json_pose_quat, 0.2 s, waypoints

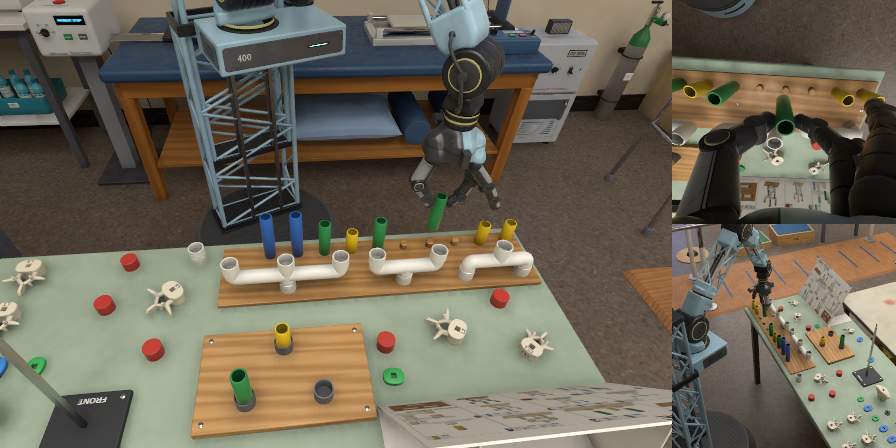R 694 168 879, 1 0 -100, 38 92 0, 21, tips 0 -22 175, 30 108 169, 0 22 178, -30 108 170. Base. Camera 1156 -356 1421, -63 37 -69, 49 87 2
{"arm": {"position": [0.694, 0.168, 0.879], "rotation": [0.006, 0.195, 0.981, -0.001], "gripper": 0.021, "thumb": [0.000, -0.022, 0.175], "index": [0.030, 0.108, 0.169], "middle": [0.000, 0.022, 0.178], "ring": [-0.030, 0.108, 0.170]}, "base": [0.000, 0.000, 0.000]}

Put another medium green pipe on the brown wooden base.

{"arm": {"position": [0.711, 0.134, 0.911], "rotation": [0.006, 0.213, 0.977, -0.001], "gripper": 0.007, "thumb": [0.000, -0.013, 0.172], "index": [0.030, 0.100, 0.174], "middle": [0.000, 0.007, 0.172], "ring": [-0.030, 0.101, 0.173]}}
